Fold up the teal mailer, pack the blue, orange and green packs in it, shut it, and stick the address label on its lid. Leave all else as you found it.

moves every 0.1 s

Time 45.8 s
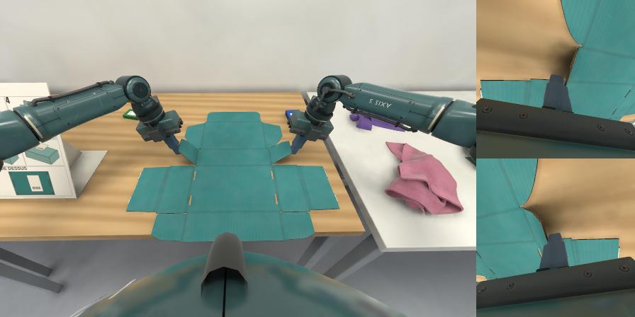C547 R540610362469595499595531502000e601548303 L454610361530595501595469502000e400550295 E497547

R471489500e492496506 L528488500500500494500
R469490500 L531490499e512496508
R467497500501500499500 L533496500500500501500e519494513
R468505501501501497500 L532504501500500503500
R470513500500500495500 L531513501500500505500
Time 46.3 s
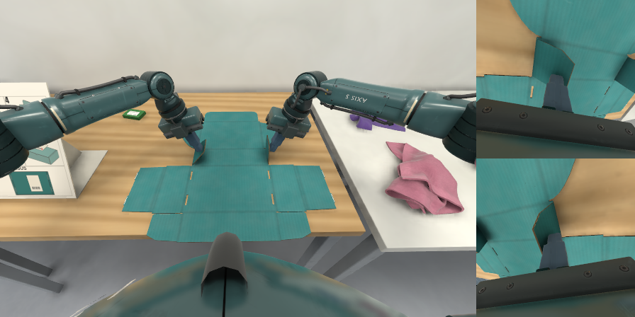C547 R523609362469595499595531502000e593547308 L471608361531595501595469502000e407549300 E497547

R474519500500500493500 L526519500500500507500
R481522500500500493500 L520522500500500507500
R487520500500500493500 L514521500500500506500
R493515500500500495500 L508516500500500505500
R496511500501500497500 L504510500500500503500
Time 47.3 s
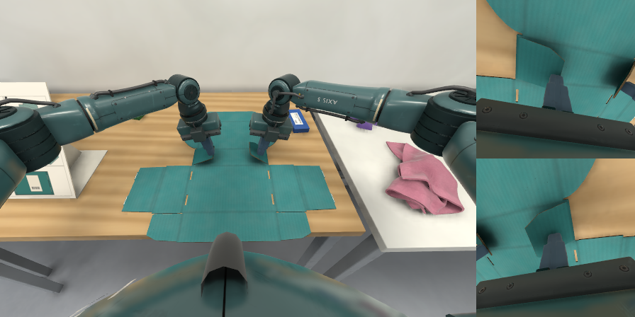C547 R516610361480598499598520502000e583547312 L478610361521598501598479503000e418549305 E497547

R500453500 L499453499
R499469500 L501469500
R500490500
hold
R500500501
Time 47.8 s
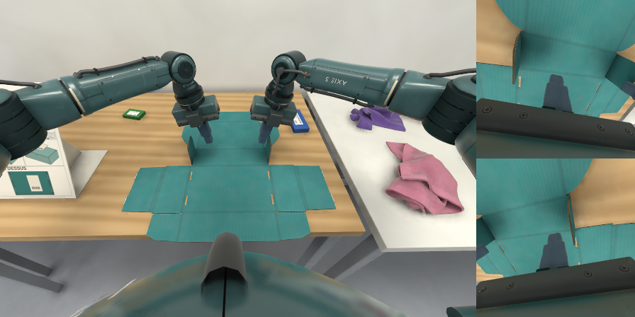C547 R516600361479598499598521502000e584541312 L478599361521598501598479502000e416543305 E497547

L500500500
hold
hold
hold
R501500477501500500500 L504505480500500504540
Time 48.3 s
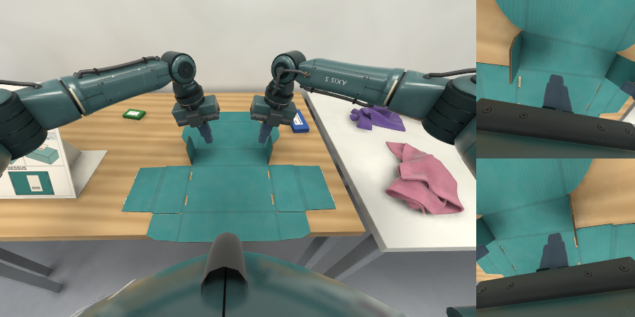C547 R516600361479598499598521502000e584541312 L478599360520598501598480503000e416543305 E497547

R501500455502501499500 L507511460500500508540
R502500446504501498500 L508518452500500509540
R502500447506500496500e523489488 L507525459499500509540
R501502448506500496500 L505537472499500509540e509509503
R499503448506501496500 L503543485499500509540e514512504
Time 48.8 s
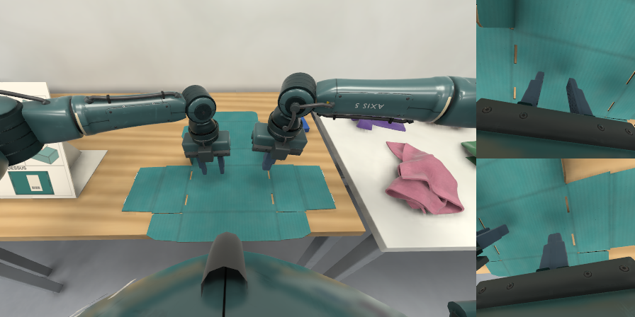C547 R517600332485598509599515503000e597537306 L482614340503600500600497502044e415545304 E497547

R496505448506501496500 L501537494500500506540
R493507449506501495500 L500525498500500502532
R489509450507500495500 L500512500
R488512452507500496500 L497512500
R486515453506501496500
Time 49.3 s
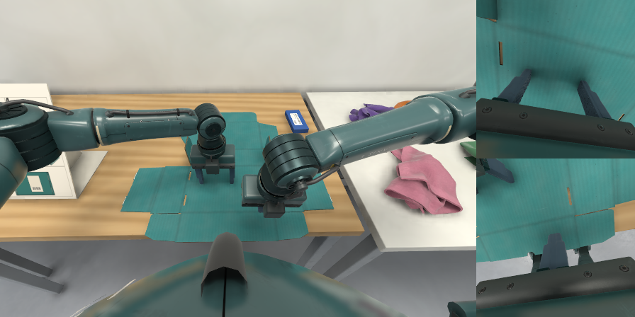C546 R512605305493597522600507503000e590537310 L483620340499600501600500502079e419549306 E497547

R486518455506501495500
R487528466506501495500
R489539478506501496500
R493542492
R496537502
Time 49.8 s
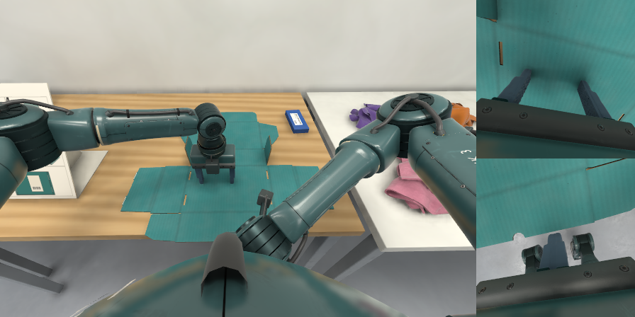C546 R507622292499595531600500502000e569549316 L483620340500600501600500502079e419549306 E497547

R498522509
R499505510
R499493508
R499487506
R499481508501500500500
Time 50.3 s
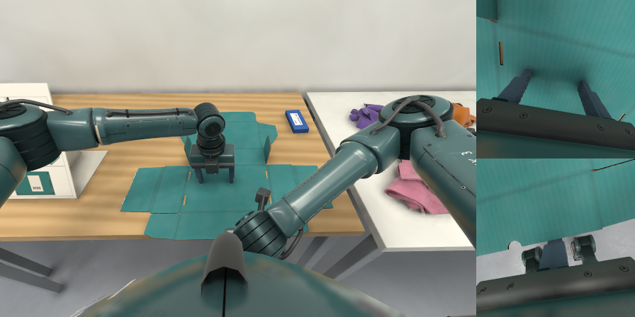C546 R507623295499595530600500502000e570550315 L483620340499600501600501503079e419549306 E497547

R500478510503500500500
R501475514504500501500
R504475518504500502500
R507476522504501504500
R509479525503501506500
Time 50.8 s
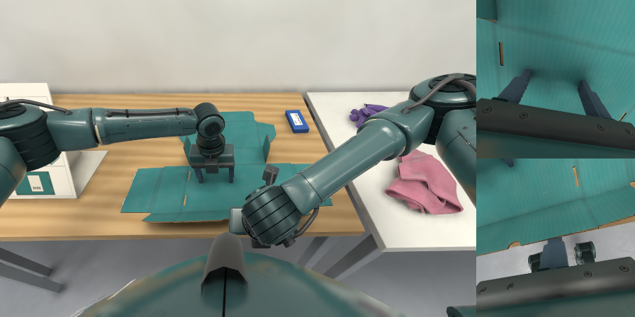C546 R509610302495593536600505502000e576542315 L483620340500600501600500503079e419549306 E497547

R511482528500500509500
R511486529497500511500
R511489531493499510500
R509494532490499509500
R505503532490499506500
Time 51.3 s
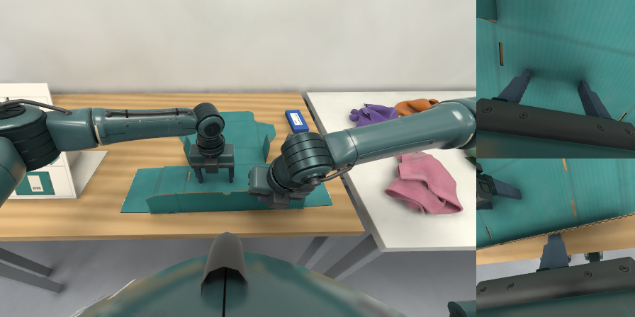C546 R514605317478594525598522502000e598537306 L483620341499600501600500503079e418549306 E497547

R502512530491498502500
R500518526492498500500
R500520520493498500500
R500521514493498500500
R501522512494499500500
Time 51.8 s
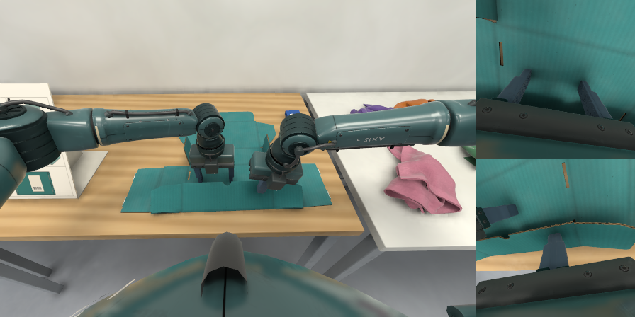C546 R514612327477597511597523503000e598541306 L483620341500600502600500503079e418549306 E497547

R501524511495500499500
R501524510496500499500
R501523509
R501522508
hold
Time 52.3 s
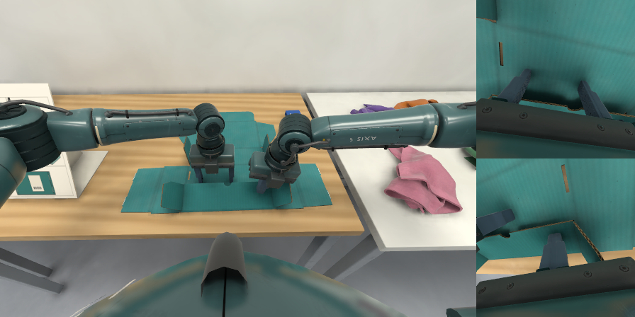C546 R514615328477597507597523502000e597542306 L483620341500600502600500503079e419549306 E497547

hold
hold
hold
hold
hold
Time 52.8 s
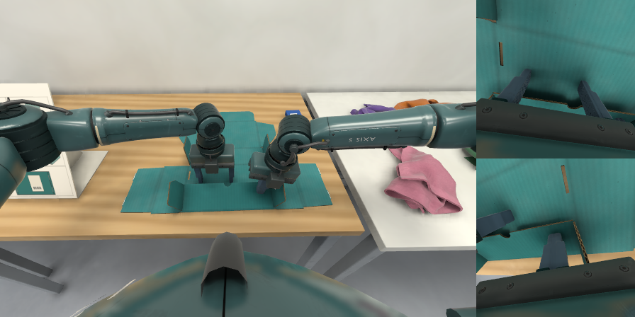C546 R514615328477597507597523502000e597543307 L483620341500600502600500503079e419549306 E497547

R500496499500499499500
R498481494501498499500e502486500
R498471485503499500500e504482497
R499469476504500500500e507482495
R500474470504501500500e509485494
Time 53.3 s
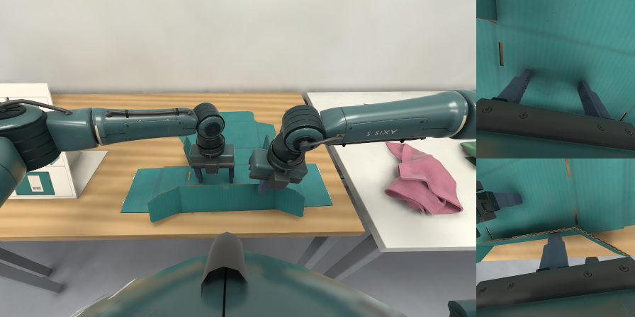C546 R514604320477597511597522504000e599537305 L483620340499600501600500503079e418549306 E497547

R503478467e509487493
R516485467500500501500e521493484
R529494469498499501500e533498474
R531512474497499501500
R524529482497499501500
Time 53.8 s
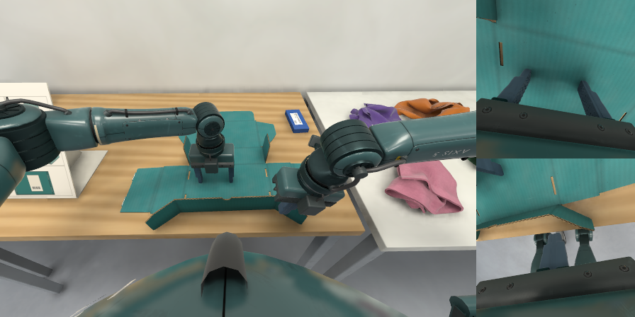C546 R525601304476596511597524505000e611534295 L483620340499600501600500503079e418549306 E497547

R513541492
R507545501
R514530513
R524510523
R523501530
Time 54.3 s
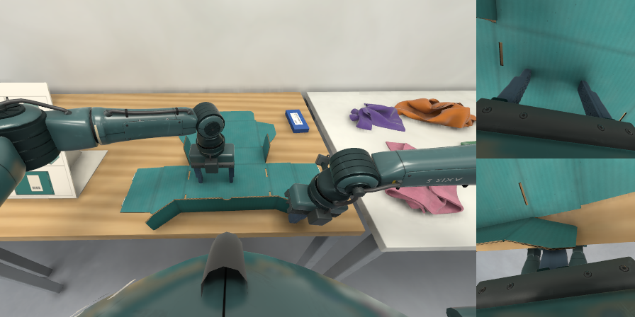C546 R534616309475596510597524505000e617542289 L483620340499600501600500503079e418548306 E497547

R515500535e503492497
R504500535
R496500533
R486501530
R478500527
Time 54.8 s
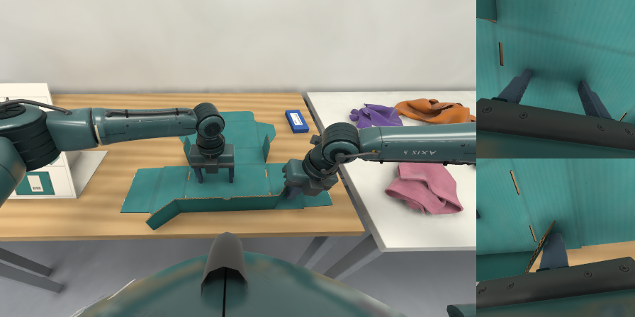C546 R532616326475596509597525505000e614540293 L483620340499600501600501503079e418549306 E497547

R472500521
R469501514
R468501505
R470501498
R472500491
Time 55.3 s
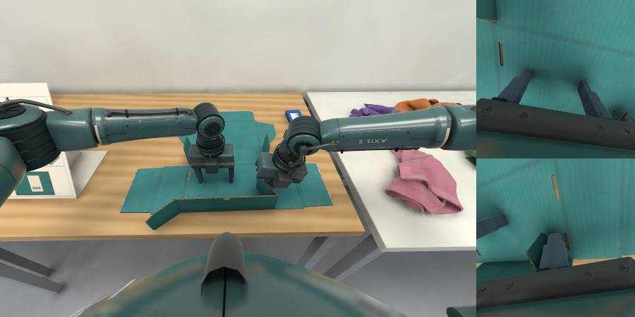C546 R516616329475596509597524505000e601542304 L483620340499600501600501503079e418549306 E497547

R475500485e483498511
R480501481
R487501481
R494501487
R498498497
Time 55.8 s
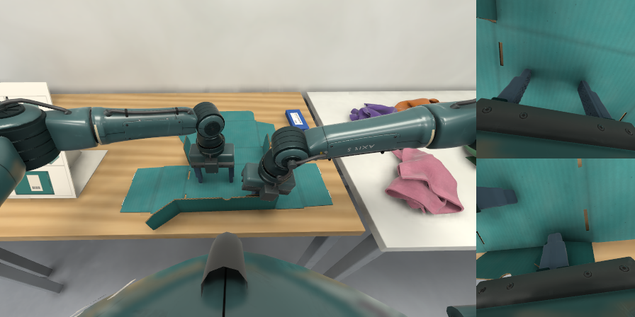C546 R509615321475596509597524505000e595541308 L483620340499600501600501503079e418548306 E497547

R502484507
R506468515
R508458515
R507458511
R504474506
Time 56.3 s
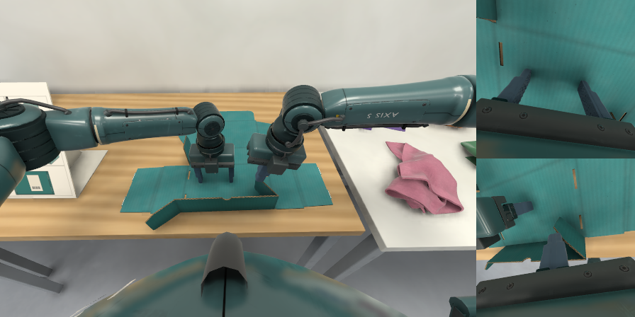C546 R512597326475596510597525505000e598533305 L483620340499600501600500503079e418548306 E497547

R501492503
hold
hold
hold
hold
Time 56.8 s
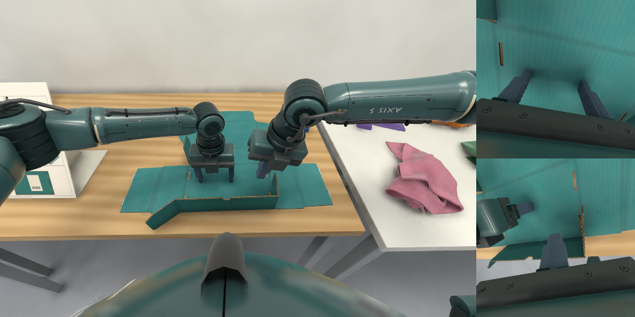C546 R512597326475596509597524505000e599532305 L483620340499600501600501503079e418548306 E497547

R499502502
hold
hold
hold
R500501501 L494490500499500499497
R497502503 L492468503
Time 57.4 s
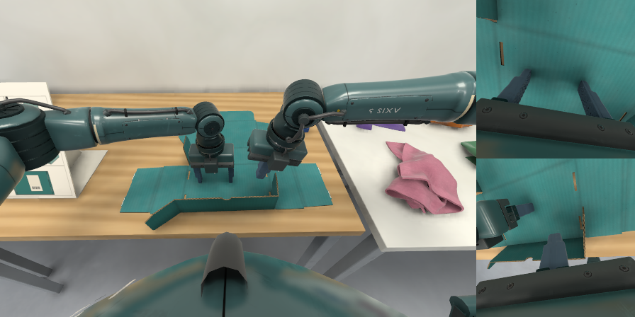C547 R512597327475596509597524505000e598532305 L482619340499600500600501503076e417548305 E497547

R482506509498500498500 L492449508500500499497e490472498
R468513516496500497500 L490448510500499500500
R464524518496499497500 L481461520500499500497
R470534516496499497500 L473476531
R481542510496499497500 L468485537500499500497
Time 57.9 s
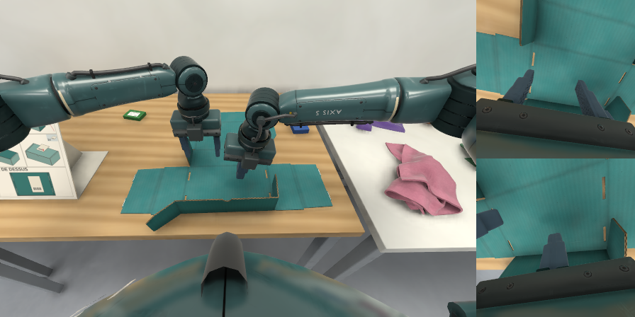C547 R498608333480598503598520504000e581538313 L473598349500600500600500504070e413538304 E497547

R491546505496499497500 L466492539
R498537502498499498500 L470507536500500500497
R500523501 L477521531
R500514500 L487532522501500500497
L495535514e509514504
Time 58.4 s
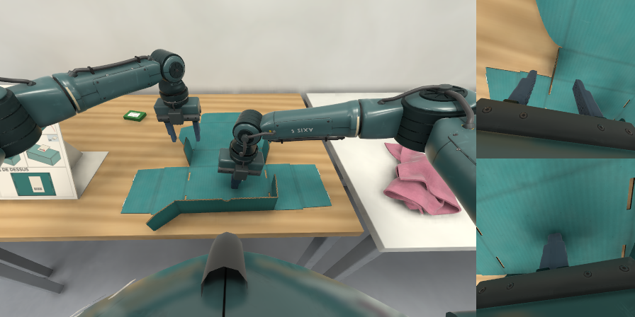C546 R495621335482598500598518505000e575546315 L459603366500600500600500505061e416542305 E497547

Re499505500 L499525507500500500497
L500509503
L501501501500500500497
hold
L500502502500500500497
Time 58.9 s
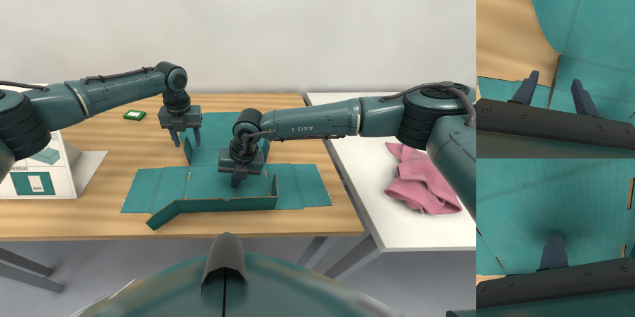C546 R496620335483598499598517505000e575545315 L459608367500600500600500505055e417543306 E497547

hold
L499501501500500500497
hold
L500501501500500500497
hold
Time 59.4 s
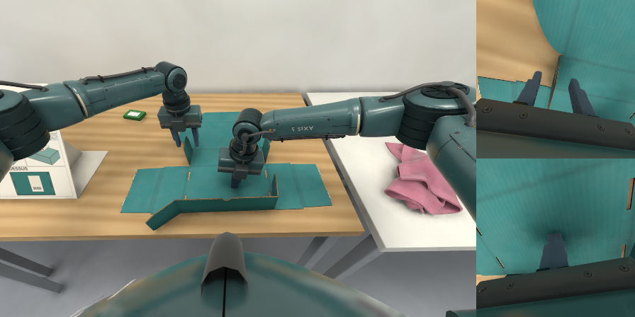C546 R496620335483598499598517505000e575545315 L459608367500600501600500505046e417543306 E497547

L500501502499500500497
hold
L500502501500500500497
hold
L499502501500500500497
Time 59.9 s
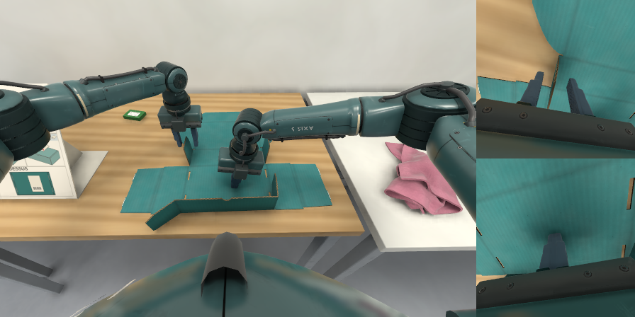C546 R496620335483598499598517505000e575545315 L459608367500600501600500505040e417543306 E497547

hold
L500501502499500500497
hold
L500501501500500500497
hold
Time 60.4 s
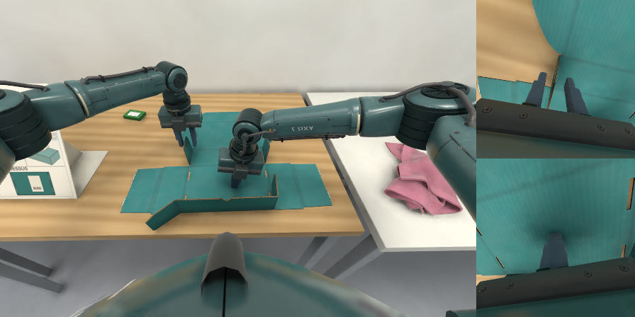C546 R496620335483598499598517505000e575545315 L459608367500600500600500505031e417543306 E497547

L499502501500500500497
L500502502
L500502502499500500497
hold
L500501501500500500497
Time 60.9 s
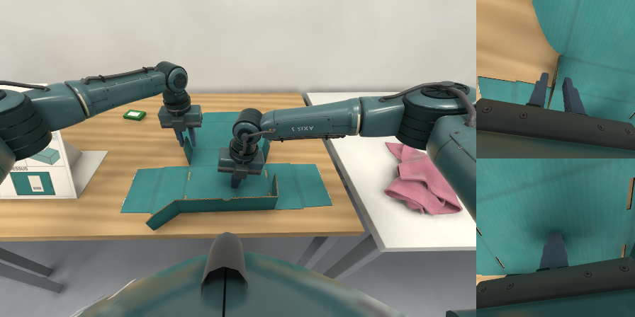C546 R496620335483598499598517505000e575545315 L459608367500600500600500505025e418543306 E497547

hold
L499501501500500500497
hold
L500502502500500500497
hold
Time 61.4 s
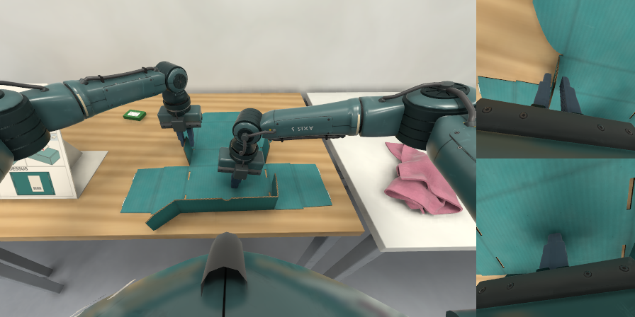C546 R496620335483598499598517505000e575545315 L459608367500600501600500505016e417543306 E497547

L500502501499500500497
hold
L500501501500500500497
hold
L499501502500500500497
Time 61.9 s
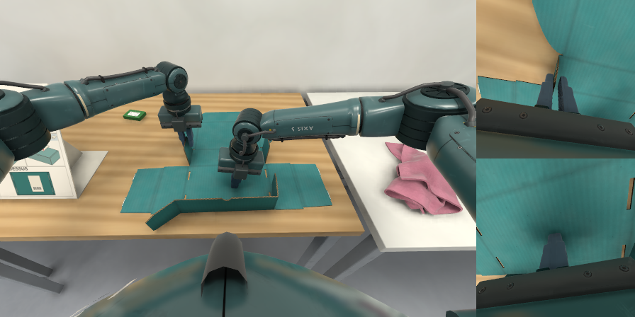C546 R496620335483598499598517505000e575545315 L459608367500600501600500505010e417543306 E497547

hold
L500502502499500500497
L500502501
hold
L499501501500500500500
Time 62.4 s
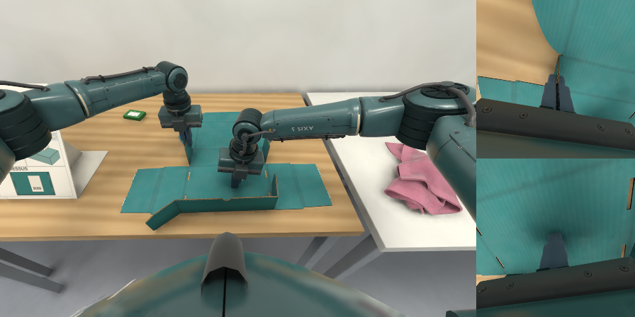C546 R496620335483598499598517505000e575545315 L459608367500600500600500505002e417543306 E497547

L500500499501500500500
L501498496503500500507
L501495491504500500500
L501493487505500500500
L501493484506500500507
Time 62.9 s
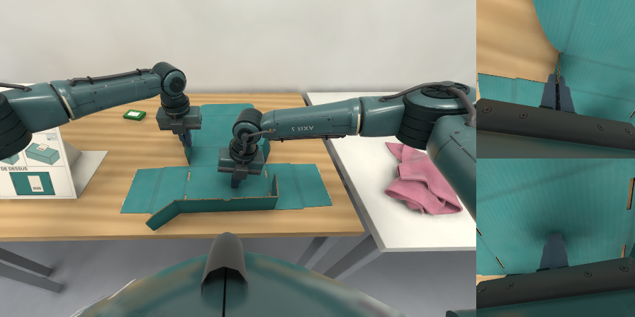C546 R496620335483598499598517505000e575545315 L459606364499600509600500506003e411541303 E497547

L501493480507500500500
R501514500 L502495476509501500500
L502498474510501500500
L502502474509501500500
L502506474509501500500
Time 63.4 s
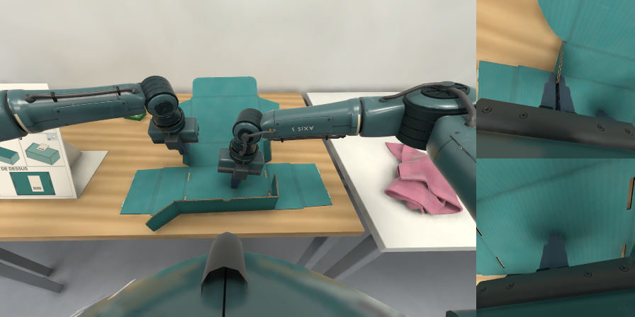C546 R496620335482598499598518505000e575545315 L460604353498596529600500506003e399539297 E497547

L502510475509501501500
L502514476509501500500
L502516479508501500500
L502518482506501500500
L502518486504500500500
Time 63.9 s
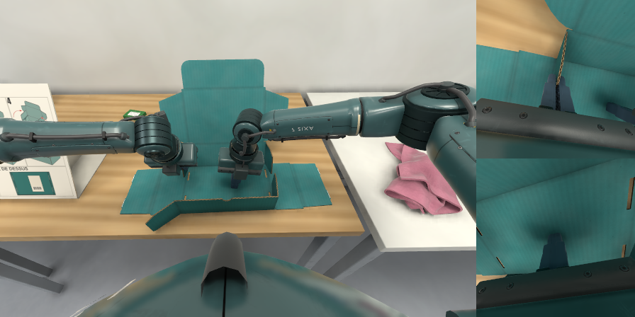C546 R495620335482598499598518505000e575545315 L460609343497588547600500506003e393543292 E497547

L502517489502501500500
hold
L501508498
hold
hold
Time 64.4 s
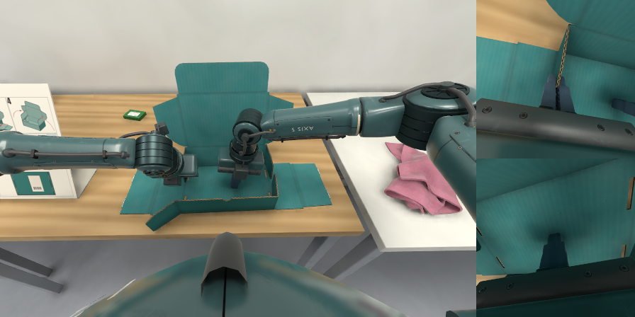C546 R495620335482598499598518505000e575545315 L461612340497587550600500505003e393545292 E497547

R503493501 L500509498505500500490
R505471501 L500512497510500500500e498508498
R507453501 L500511498507500500500
R511450500500501501500 L500508499
R521458502499500503500e527476490 L500507500
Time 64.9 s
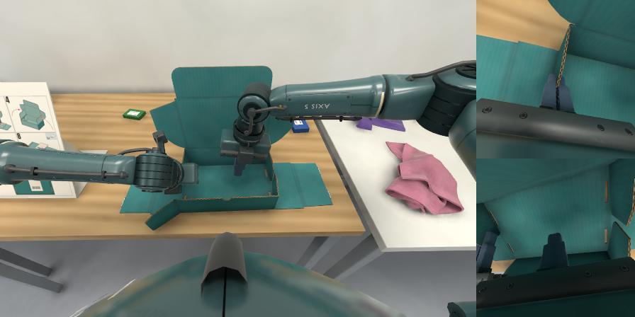C546 R499603335482598500598518504000e580536314 L461613339496580559600500506002e393547291 E497547

R532468503499500505500e537485485
R541478503500500506500
R547488503499500506500
R549494504499499505500
R549497504499499505500
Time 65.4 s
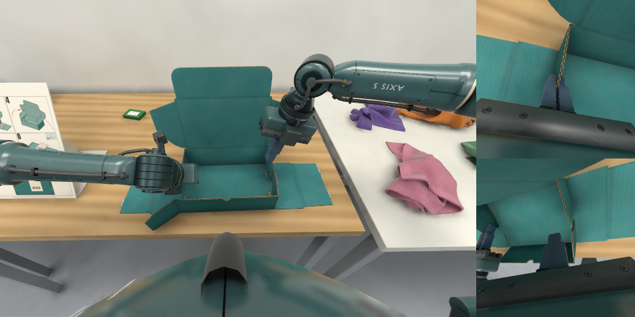C546 R521592337472596499596528505000e603534302 L461613339496580560600500506002e393547291 E497547

R549501504499500506500
R549506503499500506500
R548512503499500506500e529508469
R547516503499500505500e524508470 L500507500498501499500
R546519503500500505500e521508472 L500506500498501498500
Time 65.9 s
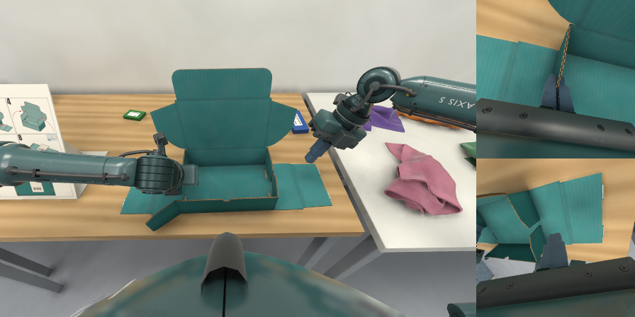C546 R547596339462592498592538504000e620539286 L461614339497580560600500505002e393548291 E497547

R545521502500500506500 L500506500498500496500
R540526502499500506500 L500505500498500495500
R533534502499499505500 L499505500498500495500
R518542501500499503500
R504545500
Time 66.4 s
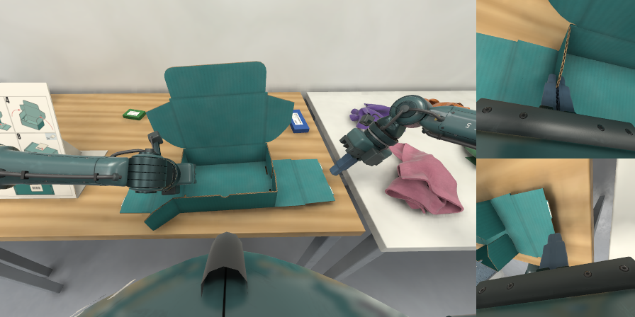C546 R566611340453588497588547505000e626544277 L460613339501580560600495505002e390548288 E497547

R490532500
R482512500
R485497500 L501506500498501501500
R491491500 L502506500498501502500
R492484501 L503507499497501503500
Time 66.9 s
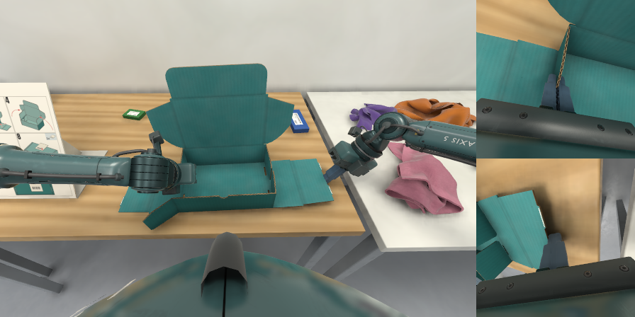C546 R561618339453588497588547505000e624547279 L460613339498580560600498506002e391548289 E497547

R490479501500500500512e501490500 L503507498497501502500
R489475501
R488472500500500499526
R485471500500500497500
R482471500500500495524
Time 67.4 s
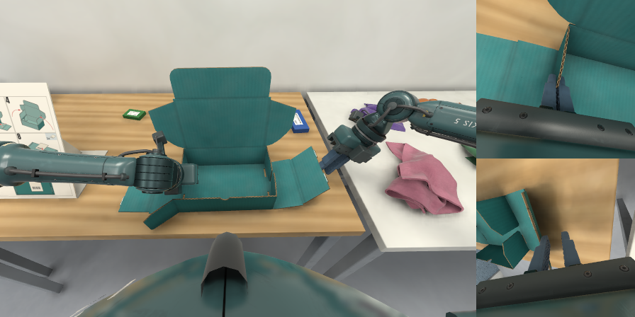C546 R556604339456590497589544505025e624542280 L460613339496580560600500507002e393548291 E497547

R476471500500500494500
R472472500500500494520
R468476500501501494500
R467481500501501495519e483487521
R466487500500500495500e481487522
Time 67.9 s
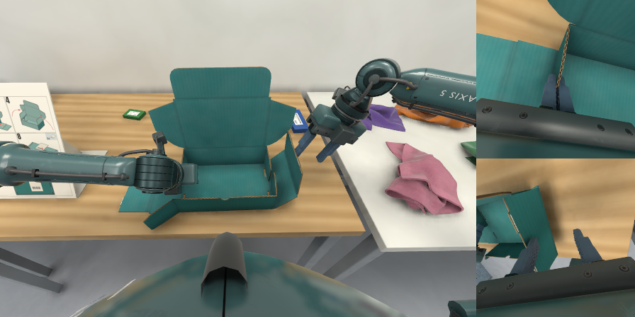C546 R541591338465594498594535505063e617536289 L460614339496580560600500507002e393548291 E497547

R467494500501500496517e480490521
R472499502506502498500
R478501503510504499514
R482506504512504500500
R483512505514504501510
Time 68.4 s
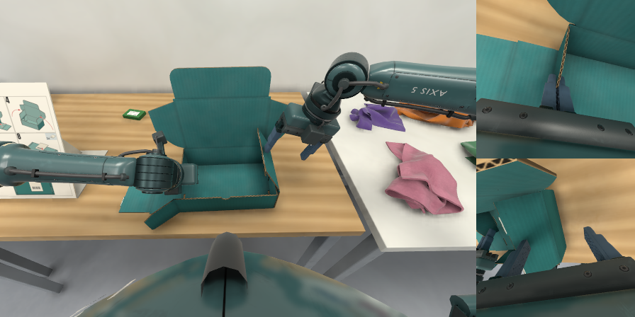C546 R527590339469594512595531505090e610533296 L460613339496580560600500507002e393548291 E497547

R484517505515505501500
R485518505515505501500
R484518504514504500500
R483519504513504500493
R485519503508502497500
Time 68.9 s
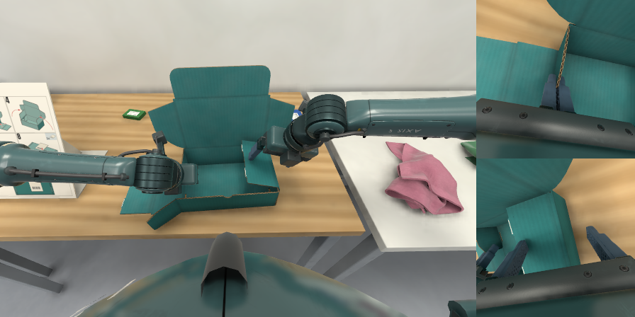C546 R519599341470587538595531505096e607538299 L460613339496580560600500507002e393548291 E497547

R490521501503501493483
R494521501501500489500
R498519501500500488483
R501516501500500488500
R503515501500500488483
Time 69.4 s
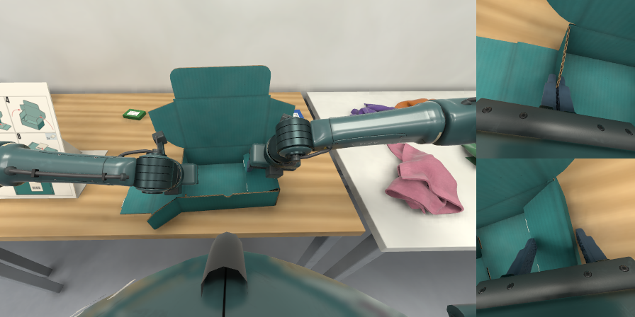C546 R516609341485590542599514505065e596540307 L461613339496580560600500506002e393548291 E497547

R504514501500500489500
R505512501500500491485e486498507
R507511500500500494500
R506510500500500498490
R506510500500500499488
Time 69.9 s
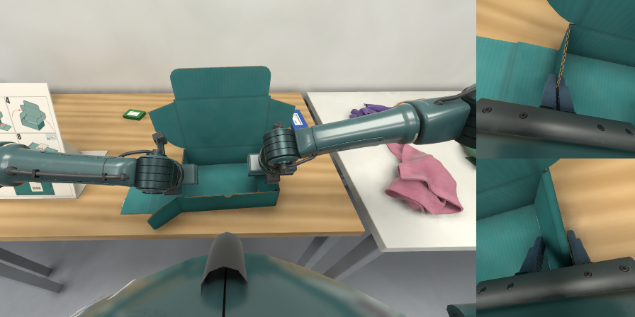C546 R518615341498591542600500505036e591540310 L461614339496580560600500506002e393548291 E497547

R506508501500500500479
R506507501 L502505499
R507507501499501499490 L502504499
R506507501499501497490
R505507500499501497490
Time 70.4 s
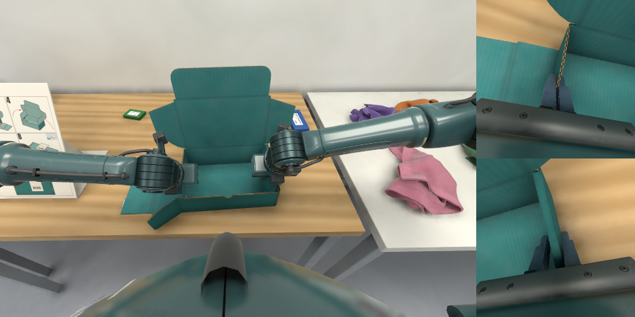C546 R520615341495590543600503506020e594541308 L461614339496580560600500506002e393548291 E497547

R505507501499501497490
R504507501499501497492 L502504499
R503507501499501497493
R502507501498501498494
R501507501498501498495
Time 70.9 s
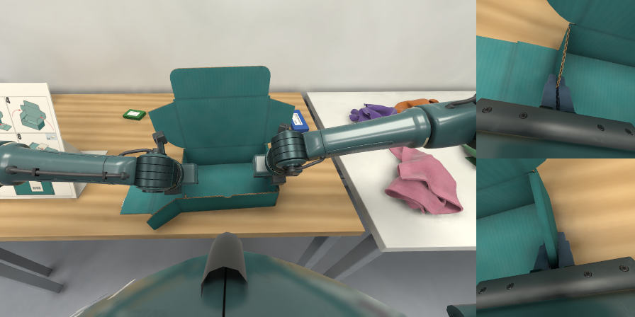C546 R521615341496590543600501507009e594541308 L460614339496580559600500507002e393548291 E497547

R501507501499502499495
R500507501499502499495
hold
R500507501499502499509
R500510501502503499500
R499512501504502499509
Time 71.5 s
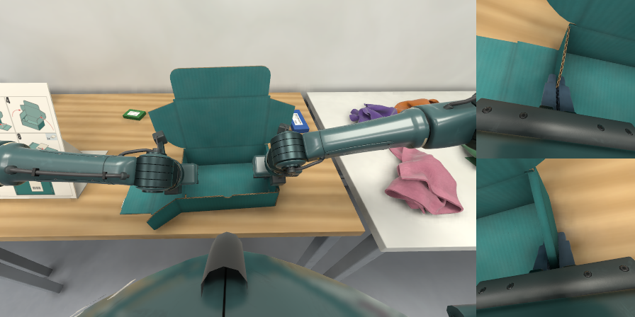C546 R521616341496590544600501506011e594541308 L460614339496580559600500507002e393548291 E497547

R499514500503501499500
R499516500
R499518500
R500520500502501499500
R500521500
